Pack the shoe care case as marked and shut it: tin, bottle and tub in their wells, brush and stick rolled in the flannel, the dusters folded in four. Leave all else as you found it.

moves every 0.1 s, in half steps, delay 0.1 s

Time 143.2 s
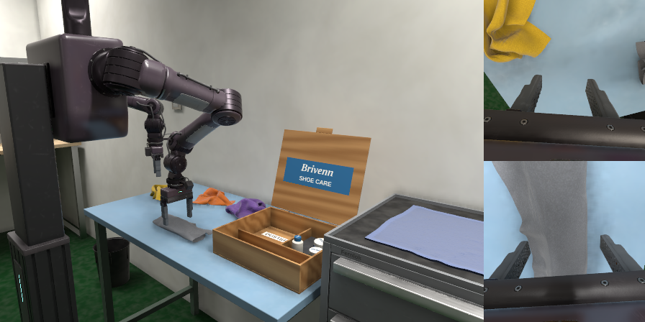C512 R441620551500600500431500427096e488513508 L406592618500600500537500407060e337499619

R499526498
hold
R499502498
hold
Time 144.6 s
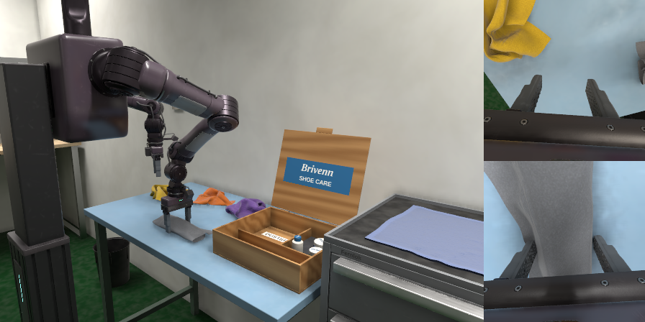C512 R440627551500600500431500428078e486517509 L406592618500600500537500407060e337499619

hold
R501498497500500500494
R499500498
R499500498500500500494
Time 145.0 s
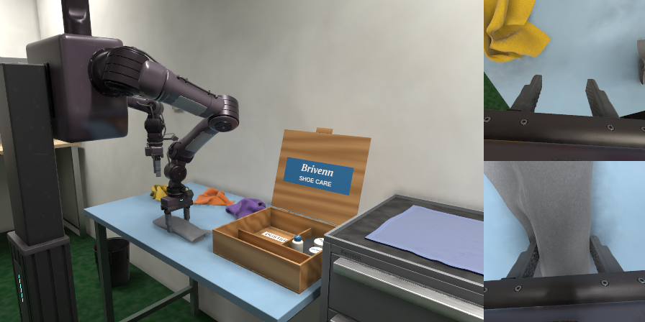C512 R441627551501600500431501427066e486517508 L406592618500600500537500407060e337499619

hold
R501498497500500500494
hold
R499498498500500500494
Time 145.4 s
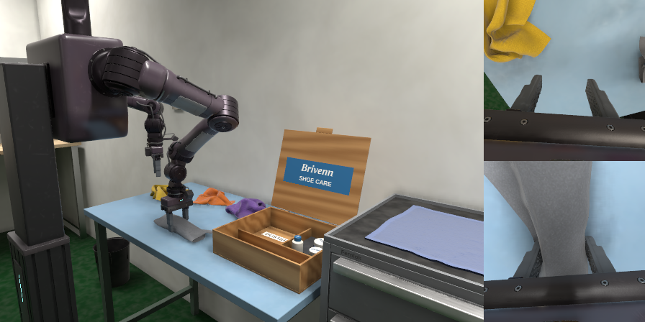C512 R440627551501600500431500427054e486517508 L406592618500600500537500407060e337499619

hold
hold
hold
R501500497502500499494
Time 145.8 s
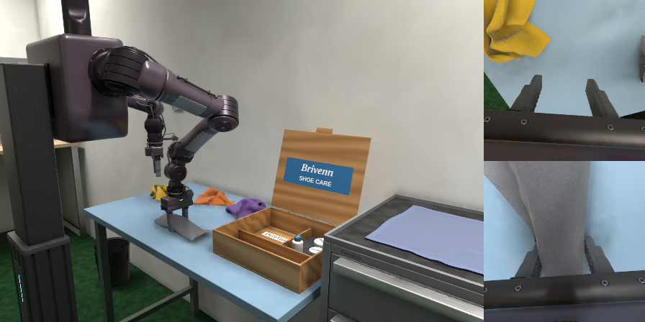C512 R440627551501600500431500427052e486517509 L406592618500600500537500407060e337499619

hold
hold
hold
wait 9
R499486498499500503492
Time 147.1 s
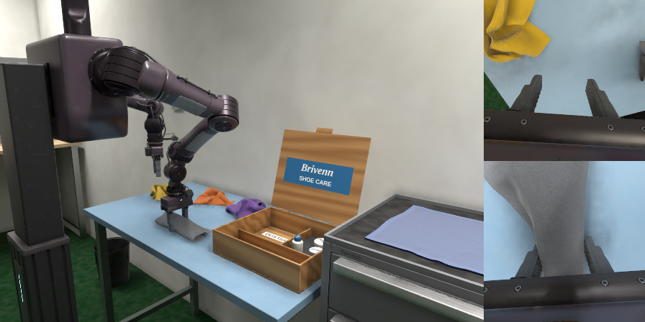C512 R440627551501600501431501427051e486517508 L406592618500600500537500407060e337499619

R499468498e510478503
R500450496
R501436493500500500493
R509430490
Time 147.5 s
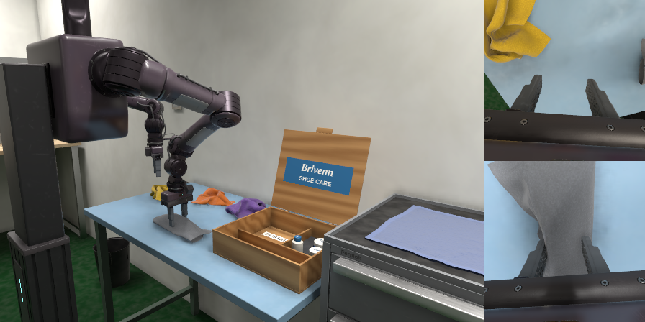C512 R441621551500600500431500428046e488513508 L407592618500600500537500407060e337499619

R514446488500500500493
R510476492
hold
R499500498
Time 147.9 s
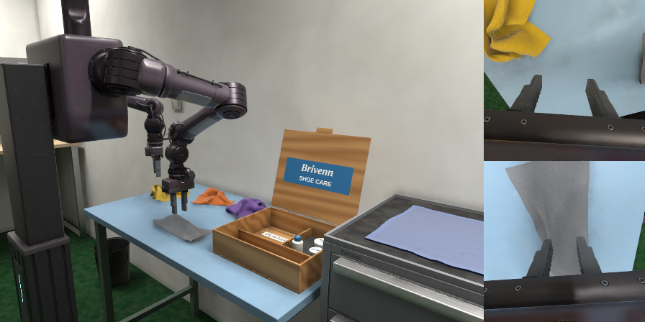C512 R443610549500600501431500428033e492507505 L407592618500600500537500407060e337499619

hold
R499500498500500500532
R499506498
R497514497500500500540
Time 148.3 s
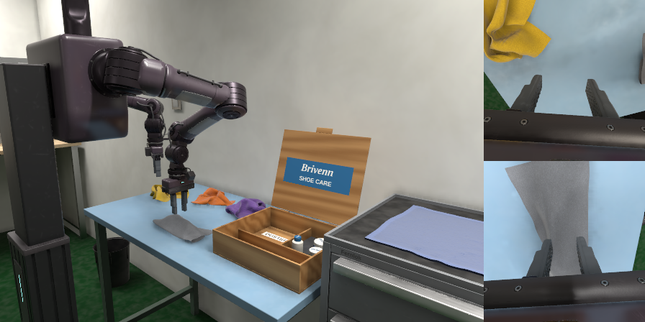C512 R442610549500600500431500428033e492507505 L406592618500600500537500407060e337499619

R495526498500500500540
R496536500500500500540
R496540502500500500540
R498542501500500500537
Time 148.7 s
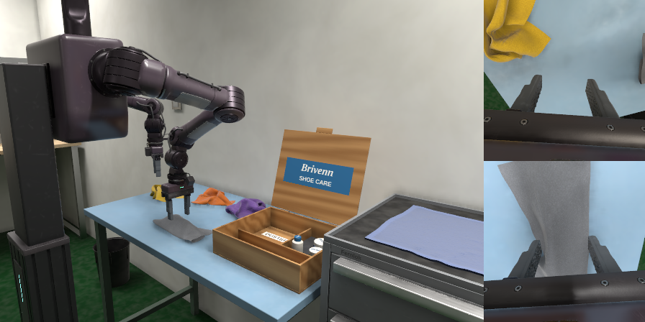C512 R442617550500600500431500428073e489512507 L406592618500600500537500407060e337499619

R499542498
R498540496
R501530497
R499520498
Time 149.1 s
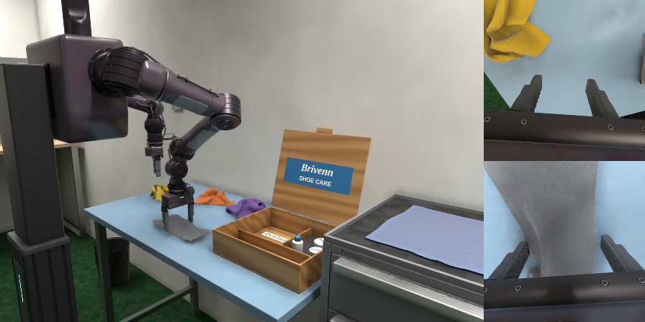C512 R441626550500600499431500428108e487517507 L406592618500600500537500407060e337499619

R499510498
hold
hold
hold
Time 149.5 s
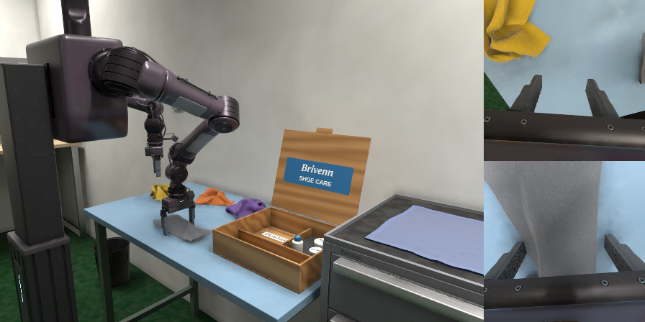C512 R441628550501600500431501428108e486517507 L406592618500600500537500407060e337499619

R501500497500500500460
R501500497500500500460
R498500496500500500460
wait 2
R499500498501500502460
R501500497501500502460
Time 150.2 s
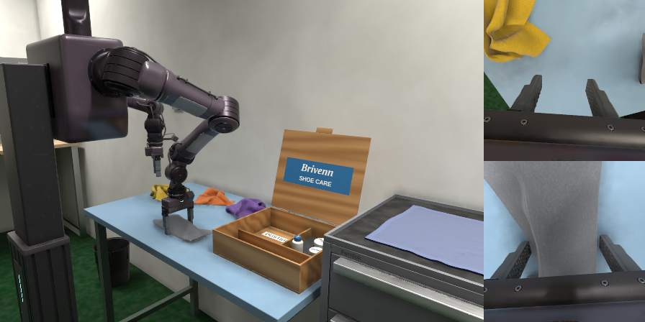C512 R441628550501600500431501428080e486517507 L406592618500600500537500407060e337499619

R500500496498500501490
R500500496498500501490
R499500498500500500490
R501502497500500500490
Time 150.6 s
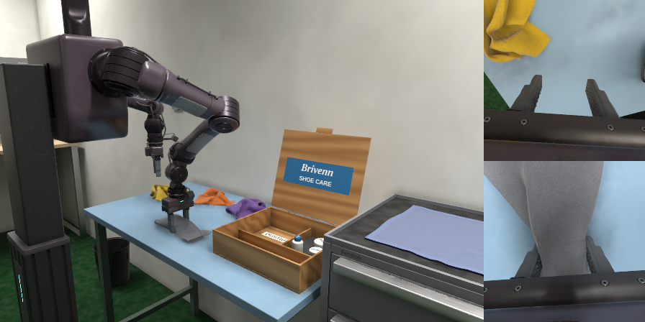C512 R441628550500600500431500428058e487517507 L406592618500600500537500407060e337499619

R499500498500500500490
R499500498500500500490
R501500497500500500490
R501500497500500500490
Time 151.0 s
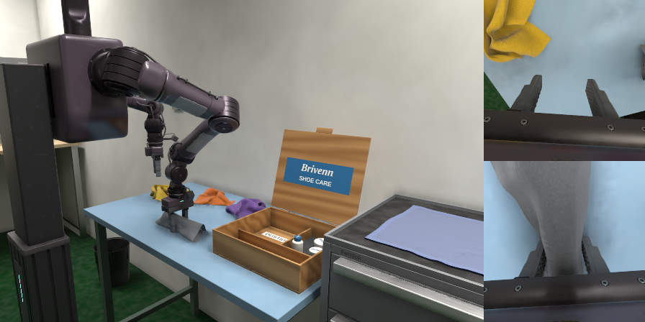C512 R441628550500600500431500428042e486518507 L406592618500600500537500407060e337499619

R501500497500500500490
R499500498500500500490
R499500498500500500490
R499500498500500500490
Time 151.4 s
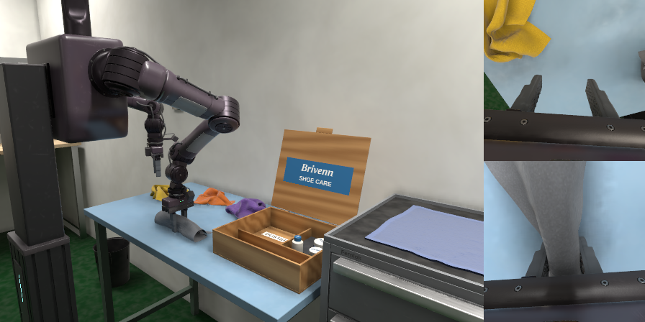C512 R441628550501600500431500428034e486517507 L407592618500600500537500407060e337499619

R499500498500500500490
R499500498501500502490
R501500497501500502490
R500500496500500500490
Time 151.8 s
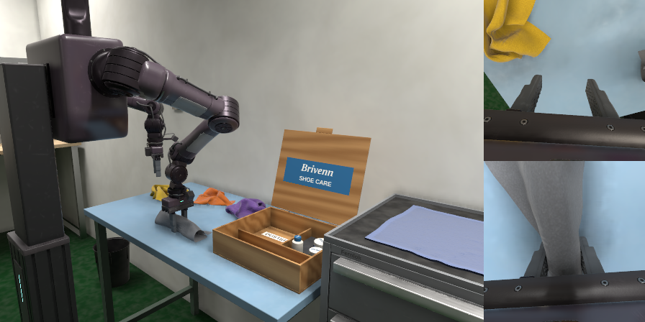C512 R441628550500600500431500428034e486518507 L406592618500600500537500407060e337499619

R500500496500500500490e497496508
R498500496500500500490
R499500498
hold
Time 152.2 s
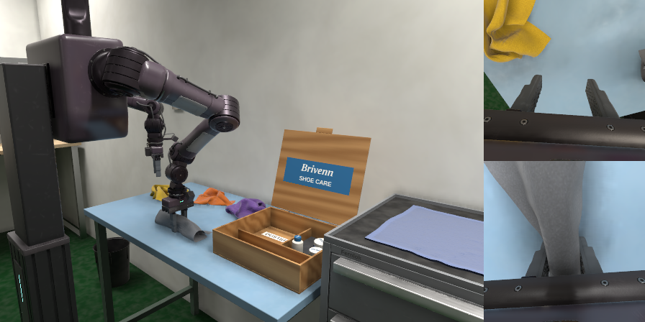C512 R441628550500600500431500428034e486517508 L406592618500600500537500407060e337499619

hold
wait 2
R501492497
R501482497
R501470497
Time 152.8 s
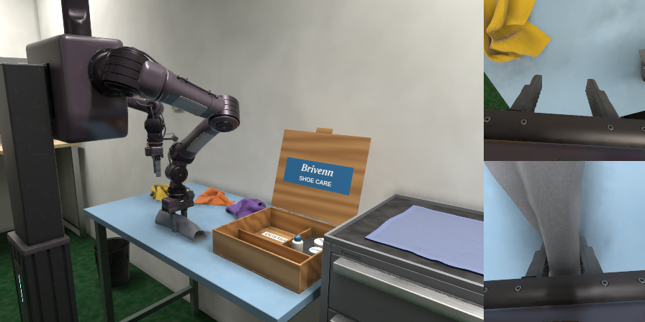C512 R441627550500600500431500428034e487517507 L406592618500600500537500407060e337499619

R501462497
R505458496
R505454496
R507454495
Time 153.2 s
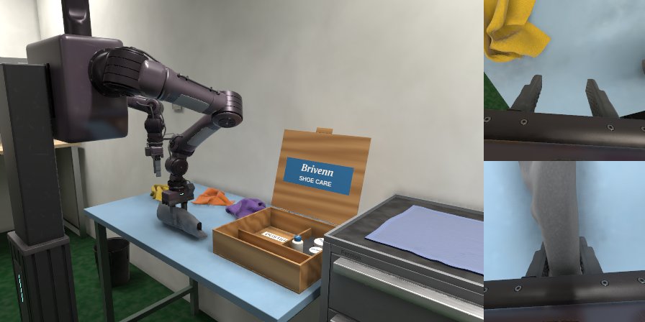C512 R442618550500600500431500428034e490511506 L406592618500600500537500407060e337499619

R510456492
R511456491
R513458488e515470490
R513464488
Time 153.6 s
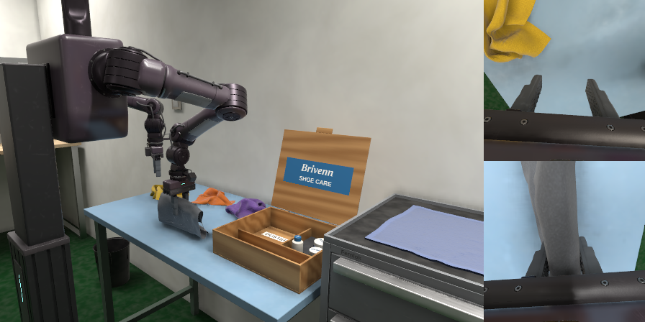C512 R444609549500600500431500428034e493506503 L406592618500600500537500407060e337499619

R513468488
R511476491
R508484493
R504492494
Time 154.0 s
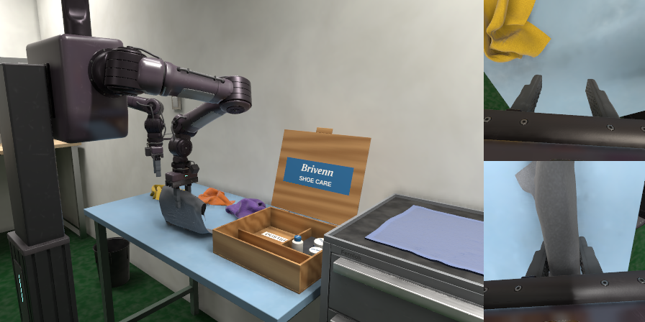C512 R447603547500600500431500428034e496502501 L406592618500600500537500407060e337499619

hold
hold
hold
hold
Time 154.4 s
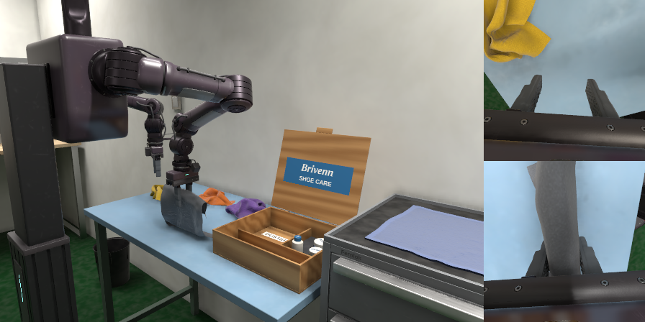C512 R447602547500600500431500428034e496502500 L406592618500600500537500407060e337499619

hold
L500500494500506496503
L499502487499512492505
L498504484497516488500
L499506481497520486507
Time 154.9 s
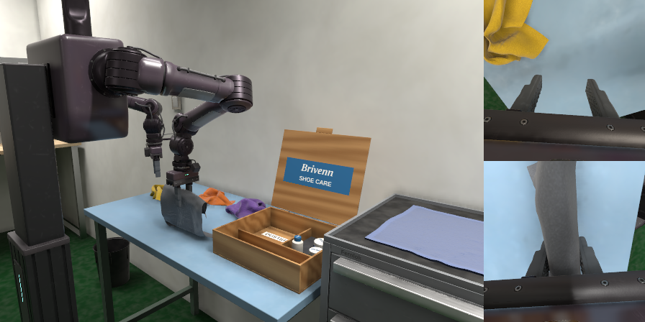C512 R447602547500600500431500428034e496502501 L406593617505600499531498405065e333499618

L500508478498524484500
L498508475497526482504
L497508476496526480500
L497508476496526480504
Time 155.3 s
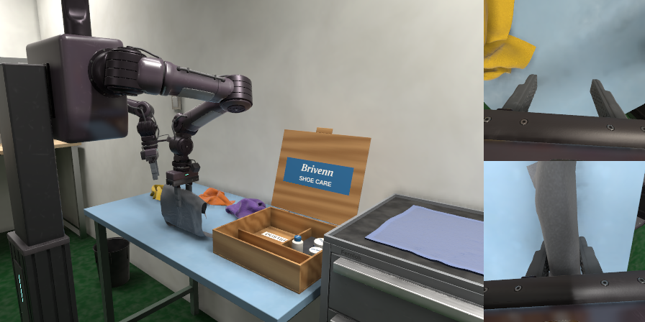C512 R447602547500600500431500428034e496502501 L406595612517598495512493401073e324499616

L498508475497528482500
L498508475497528482504
L498508475496526480500
L498506473496526480503
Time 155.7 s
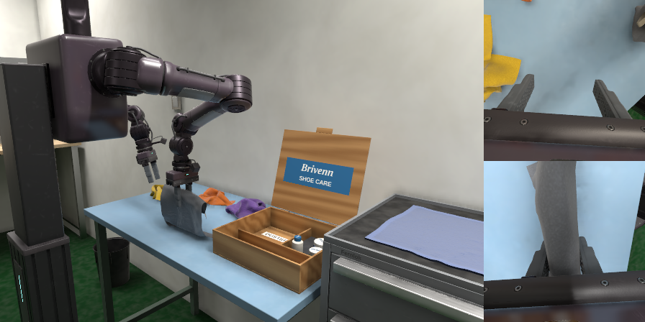C512 R447602547500600500431500428034e496502500 L406596608528595488492490401081e319499614

L498506473497526482500
L496508474497526482504
L497508476497526482500
L496508474495526483504
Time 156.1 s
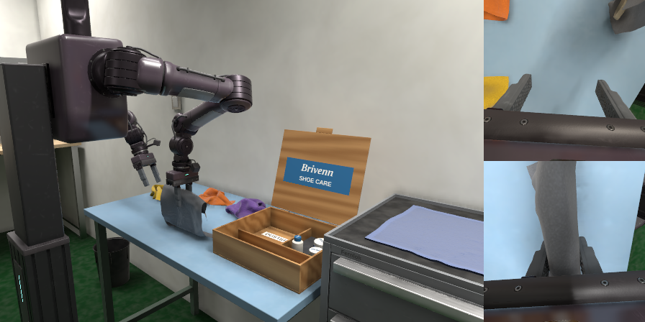C512 R447602547500600500431500428034e496502500 L405599602539589478468490406088e312499611

L496506474494528481500
L496506474496528480504
L496506474497526482500
L494506474497526482503
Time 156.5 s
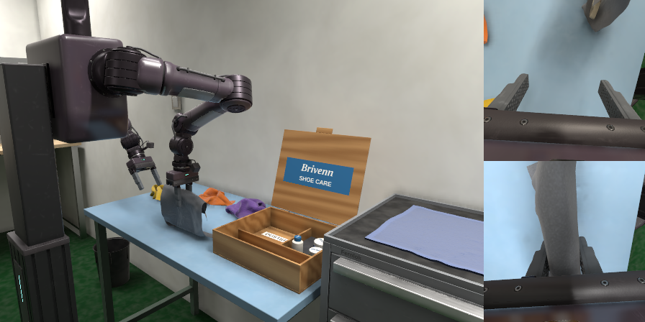C512 R447602547500600500431500428034e496502500 L404600597545583467450493414096e311500610

L495506476498524484500
L495506478497520486500
L498504484497514488500
L499500487499510492500
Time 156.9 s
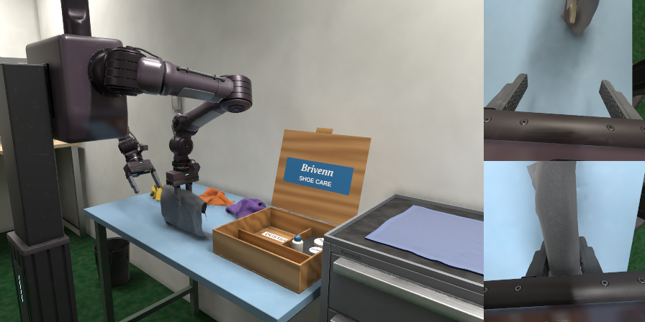C512 R447602547500600500431500428034e496502500 L403602592548576456434499425099e311501610

L499500492
hold
hold
hold
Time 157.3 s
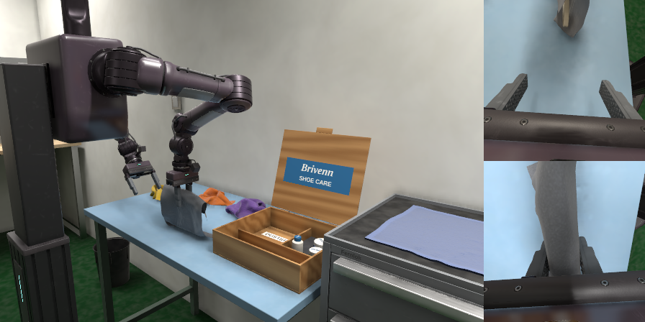C512 R447602547500600500431500428034e496502500 L403603591549574454431500427099e312502610

R499490498
R499480498
R499470498503500497500
R498464496505498496500
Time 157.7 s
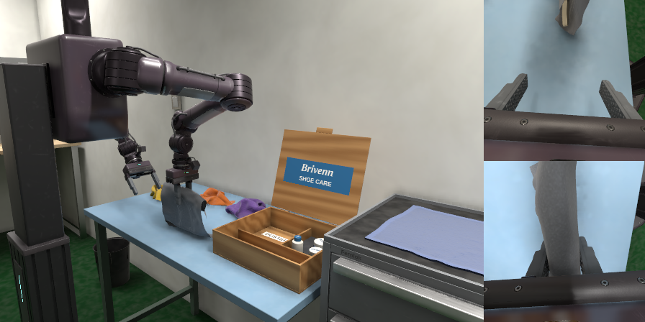C512 R447598547501600501431502428034e496500500 L403603591549574454431500427099e312502610

R493464494507498495500
R490466491510500492500e496468512
R479478485513500488500e493464525
R470490480513500488500e484482530
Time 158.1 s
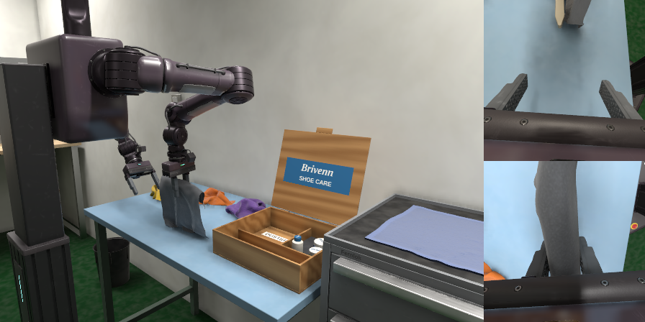C512 R445592546506600507432509428034e496496501 L403602591549574454431500427099e312502610

R467496477511500489500e482498531 Le509498505
R469498476509500490500e477492539
R471498477508500493500e475486540
R475498480506500493500e475490538
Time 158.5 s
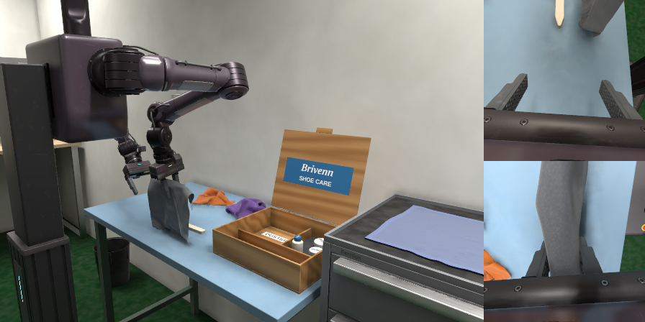C512 R437591541515598516433522429034e491492511 L403603591549574454431500427099e312501610

R480498482505500496500e479494528
R486500486503500497500e483492522 Le506500504
Re490492513
R498498496
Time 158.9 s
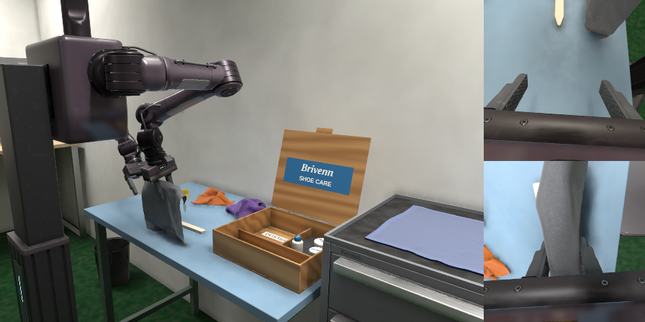C512 R434591539518597518434525430034e487491516 L403602591549574454431500427099e312501611

hold
hold
hold
hold
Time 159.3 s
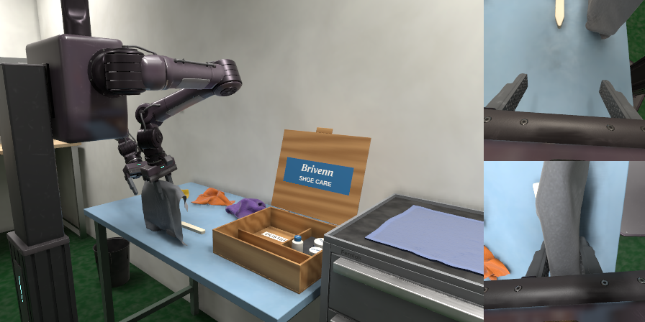C512 R434591539517597518434525430034e487491516 L403603591549574454431500427099e312501611

hold
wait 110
R498498496
R500492494500494500500 L502498495
R500482489496486502500 L505498491501502502495
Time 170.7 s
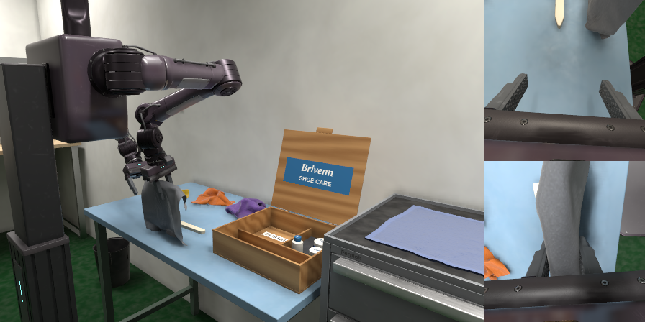C512 R434591539517597518434525430034e487491516 L403603591549574454431500427099e312501610

R500472485493478503500 L510500487
R501466482490472502500 L514500486503500501489
R501466480490468502500 L516498485
R498470479490466502500 L516498485503500501485
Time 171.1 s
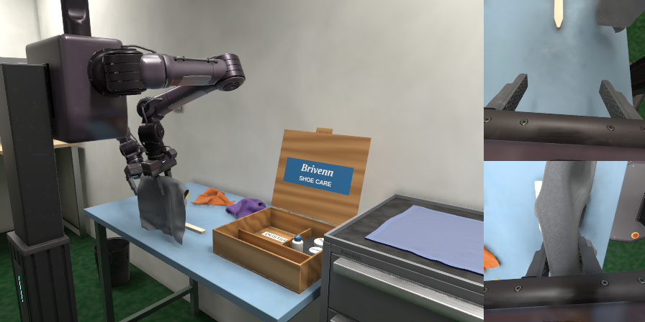C512 R434586536513598515445520419034e490486513 L405603589548575454431500428098e314502611

R497478482490466502500 L515500483
R496488484490466502500 L516500485501500502496
R497494486492464501490 L516500485501500502500
R497496488496464500490 L517500484503500503497
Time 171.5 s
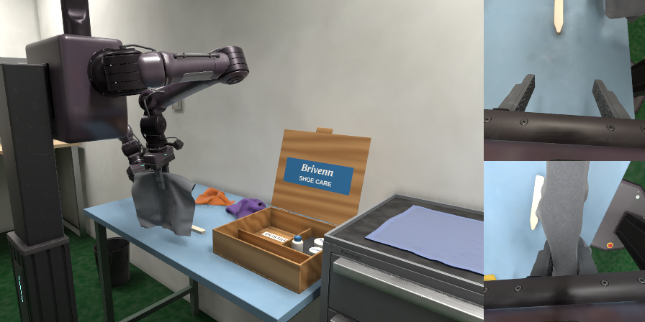C512 R434581533509599511469513406026e492482509 L409603587547576455431500428079e316503612

R498496486496464500490e503486492 L516500485
R497496486496464502500 L516500485503500501497
R495498489496464502500 L516500485503498503500
R497498488496464500500 L517500484
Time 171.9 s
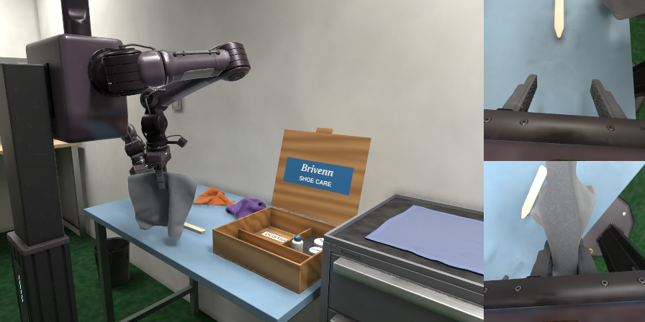C512 R433580530505599509500509400026e493479506 L413603583546578457431500428073e320505613

R497496488496464500500 L517500484503500501500
R497498488496464502500 L516502487503500503495
R497498488496464502500 L516500487
R497498488496464500500 L516500487503498501497
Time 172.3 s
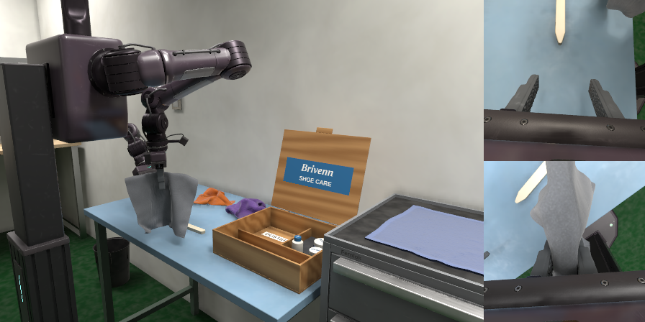C512 R433580528503600507524506403026e494478505 L416604581544579458431500427068e323506614

R495498489496464500500 L516502485503498503500
R494498490496464502500e497490499 L516502485
R494498490496464502500 L516500485501500502500
R494498490496464502500 L516500485501498502497
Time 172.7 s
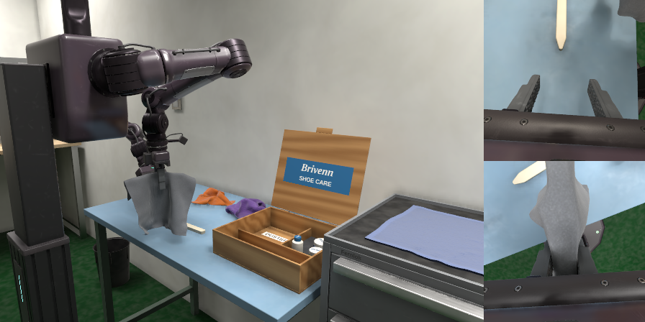C512 R432580526501600504554503416026e493476505 L420604578543581460432500427065e327508615

R494498490496464502500 L517502484503498501500
R493500488496464502500 L517504484503500501500
R491500489496464502500 L516504485503500501500
R489500489497464503500 L516502485501498502500
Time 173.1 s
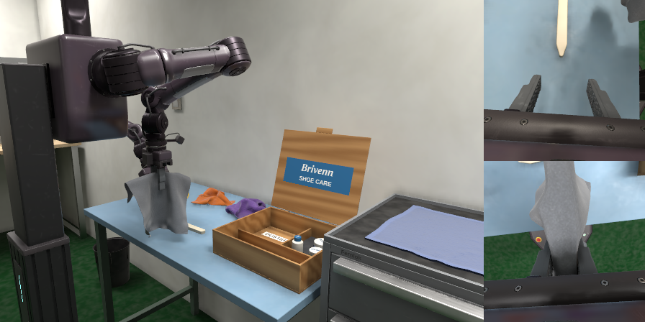C512 R431580525499600501573501431026e493476506 L424605576543582461433500426062e330510615

R485500491498464505500 L516502485501498502500
R485500489499464507500 L516504485503500501496
R485500489499464507500e494494502 L514506486503500501500
R483500490498464505500 L514506488501498502495
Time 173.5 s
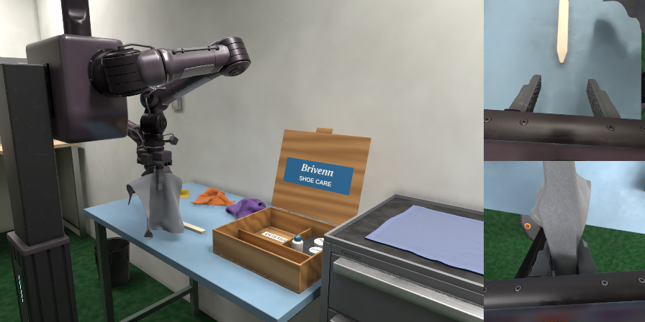C512 R428580523496600498589503454026e493476506 L427606573542583462433500426062e335512616

R482502492498464505500 L516506485501498502500
R480502493496464506500 L514506486
R481502490496464506500 L514506486503500501500
R481502490499464507500 L516506487503498503497
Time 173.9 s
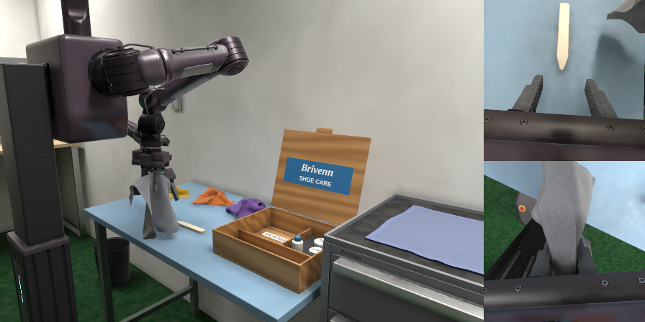C512 R424581521492600494598506481026e491475509 L430608570541583463434500425057e339514616

R480502489499466507500 L516506487e529504501
R480502489499466507500 L514506486
R478502489499464509500 L514508486501500502500
R478502489498464512500 L514508486503498501500
